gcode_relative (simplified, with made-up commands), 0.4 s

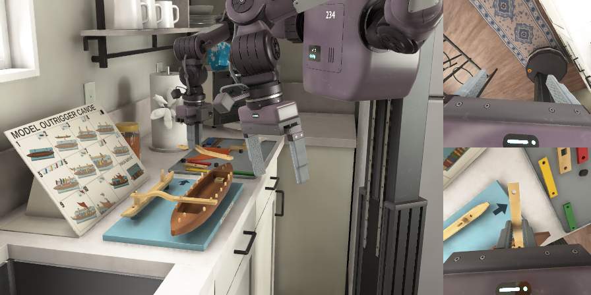R 380 -303 128, 0 0 -100, -89 -46 0, 16. L 426 348 233, -18 12 -98, 19 -97 -16, 110. Base. Camera 803 1086 487, -33 -91 -25, -94 34 0

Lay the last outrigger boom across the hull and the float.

T1 G91 G1 X46.8 Y69.4 Z4.6 A-0.2 B-0.1 C18.6 S0.3
T2 G91 G1 X0.1 Y0.8 Z-0.3
